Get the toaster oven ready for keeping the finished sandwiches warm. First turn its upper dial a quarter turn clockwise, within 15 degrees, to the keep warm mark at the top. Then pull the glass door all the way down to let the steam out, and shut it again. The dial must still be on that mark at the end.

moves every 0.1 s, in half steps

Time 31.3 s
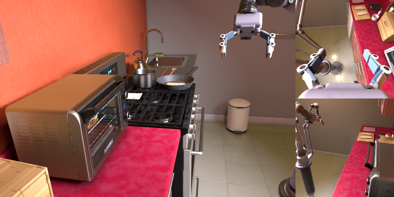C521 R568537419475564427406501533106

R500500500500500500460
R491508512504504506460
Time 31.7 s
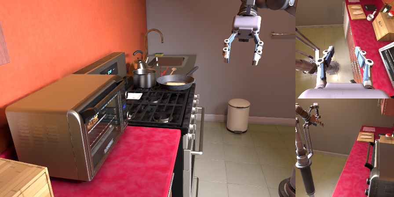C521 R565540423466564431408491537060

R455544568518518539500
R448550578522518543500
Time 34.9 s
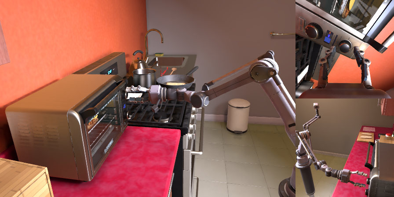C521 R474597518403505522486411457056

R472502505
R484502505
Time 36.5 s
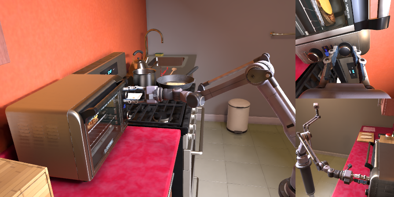C521 R471597519402504521503406534040

R500502500401506522500
R500502500405506520500
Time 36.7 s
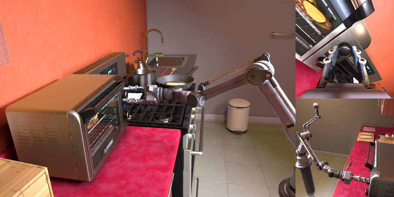C521 R471597519402505521510425565040

R500502500419506518500
R500504500437506515500
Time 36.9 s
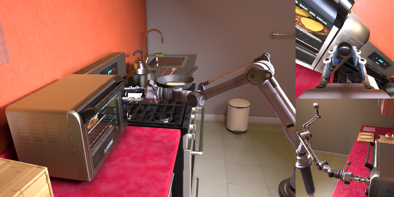C521 R471597519402505521515446583040

R500504500464504508500
hold
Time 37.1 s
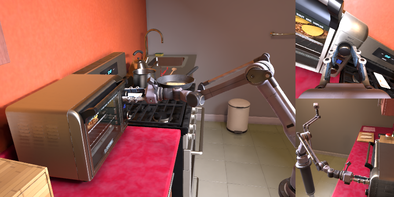C521 R471597519402505520516456588040

hold
hold
R500500500500500500500
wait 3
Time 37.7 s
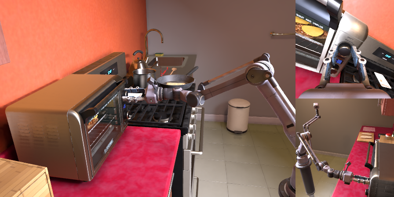C521 R471597519402505520516456588040

R500500500500500500515
hold
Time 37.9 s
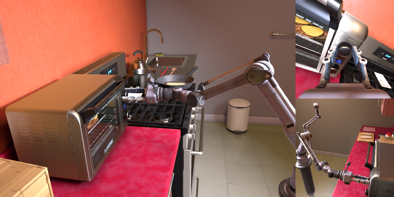C521 R471597519402505520516456588051

hold
hold
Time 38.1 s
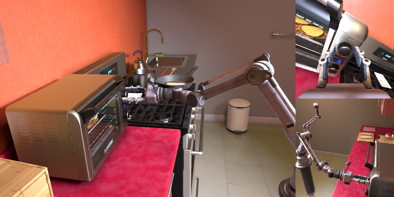C521 R471597519402505520516456588055

R508498494502502498500
R531496483504504496500
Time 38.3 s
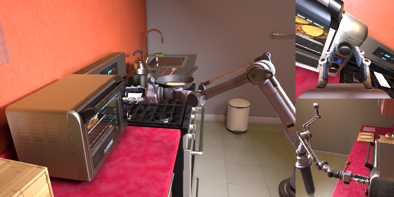C521 R473597518402505521517455588055

R546486464509500488500
R547470444519492473500
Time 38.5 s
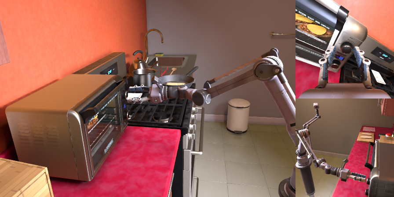C521 R478595513403510521513451586055

R537458426528484461500
R522450415530480459500
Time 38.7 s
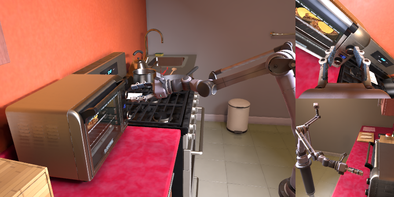C521 R482590505404523516499440580055

R508444410528476459500
R498440408528474459500
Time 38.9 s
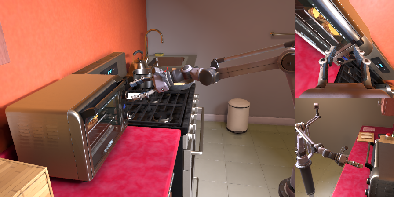C521 R482584495407536511483434573055

R492442412528474459500
R484446415528472461500
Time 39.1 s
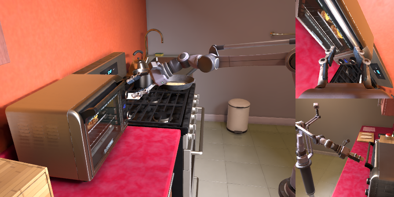C521 R481578485413549507465430563055

R480450421528472461500
R473456429530472461500
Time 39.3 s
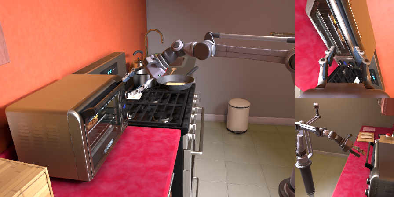C521 R479572477421561504449431551055

R471464439532474463500
R466474452534476465500
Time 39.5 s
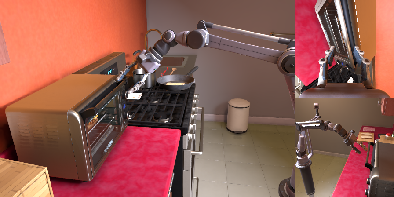C521 R476569471430571505435433537055

R467486468534480467500
R473498483529486473500
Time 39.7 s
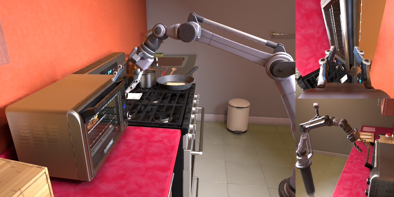C521 R473567468438578509425438524055

R482504495521492483500
R490504500510496492500
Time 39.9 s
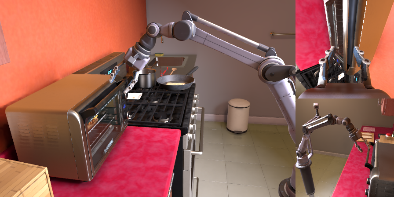C521 R471568468442580513422441518055

hold
hold
hold
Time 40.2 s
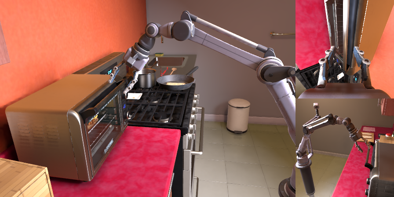C521 R471568467442581513421441518055

R484520505498500500500
R470538509498498498500
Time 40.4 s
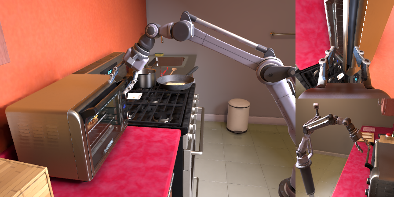C521 R470570468442581513421441518055

R472538509
R480528505
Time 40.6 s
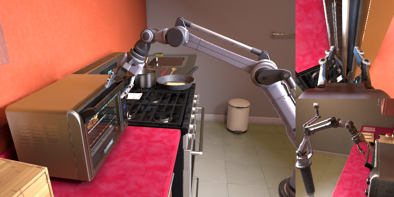C521 R466574469443581512421442518055

R488516501
hold
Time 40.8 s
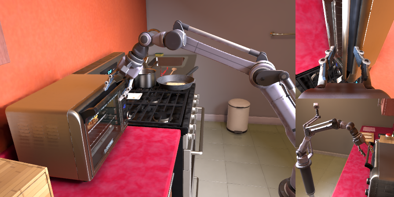C521 R465576469443581512421442518055

hold
R502498500500500500460
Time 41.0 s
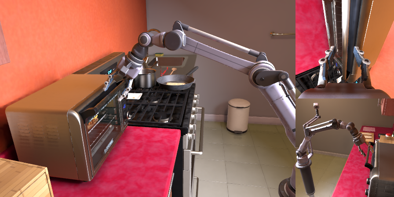C521 R465576469443581512421442518055

R502498500500500500460
R500500500500500500460
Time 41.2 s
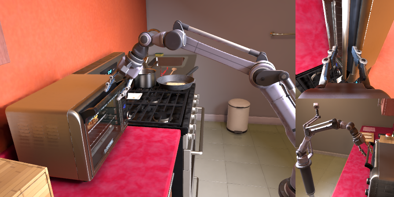C521 R465576469443581512421442518033

R500500500500500500460
R500500500500500500479
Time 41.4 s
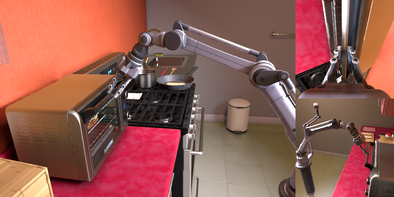C521 R465576469443581512421441518014

hold
hold
R510502498
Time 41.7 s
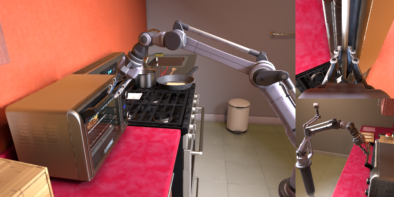C521 R465576469443581512421441518014

R524506495500500502500
R548512490500500502500
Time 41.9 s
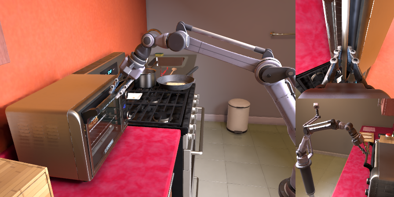C521 R468576468440579513423439517014

R569518485500500502500
R587532482500500502500
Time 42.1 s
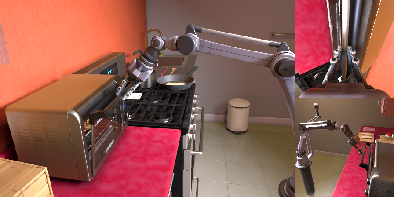C521 R475578467439578513424437517015

R597544478500500500500
R599554478500500500500
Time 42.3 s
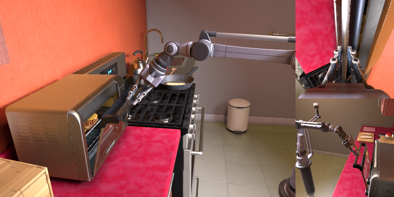C521 R486583464437577513425436517014

R595560480
R589568482
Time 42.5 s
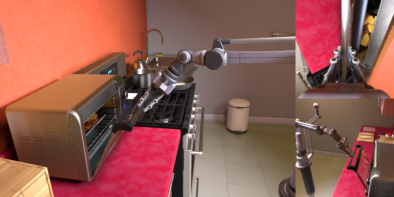C521 R496590462437576513426435516015

R581576484
R573582485
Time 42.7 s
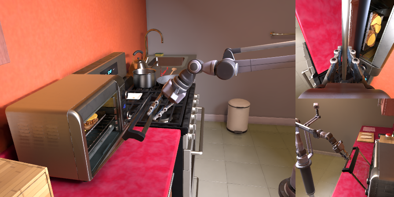C521 R504599460437576513426435516015

R567588487498502494500
R559592489498502490500
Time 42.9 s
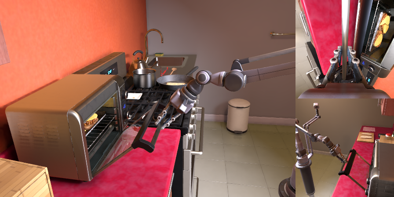C521 R510608459437577513425436517015

R550596490497500488500
R540596492497500488500
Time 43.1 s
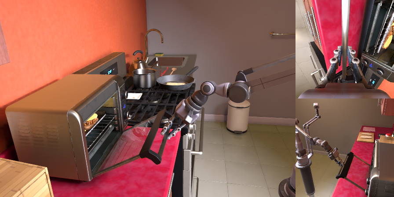C521 R515619458440579513423438517015

R530592495497500488500
R520584497497500488500
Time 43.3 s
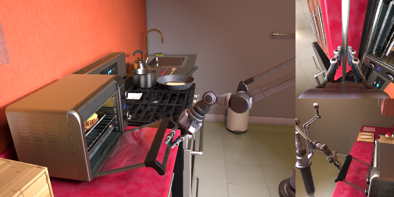C521 R518629457442580512422440517015

R512570499496500490500
R506552498498500490500
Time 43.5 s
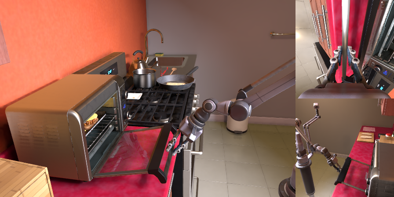C521 R519636457443582512420442518015

R504538500
R502526500498500494500
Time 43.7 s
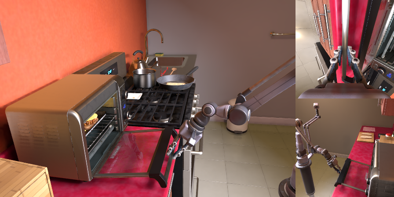C521 R519640457444582512420443518014

R502516500498500494500
hold
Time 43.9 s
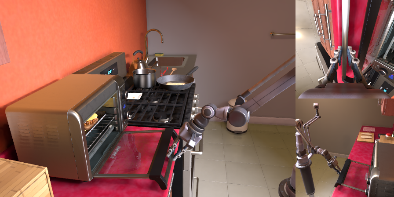C521 R519641457445583512419444518014

R502502500
hold
hold
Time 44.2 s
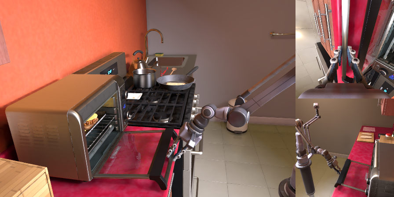C521 R519641457445583512419444518014

R502478500500500498500
R500452500500500500500
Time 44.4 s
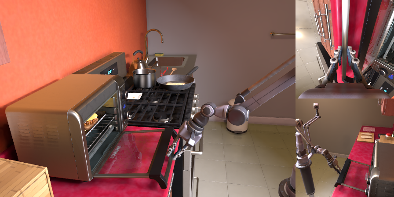C521 R519638457446584511418445518014

R494426502502500506500
R488410503504500510500
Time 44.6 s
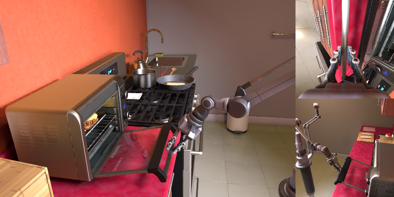C521 R518630457445583512419444518015

R476398507503500512500
R463394510503500514500
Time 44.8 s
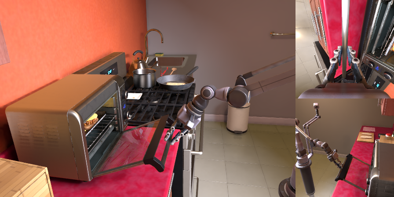C521 R516620457443582512420442518015

R451394514503500514500
R439398515503500512500
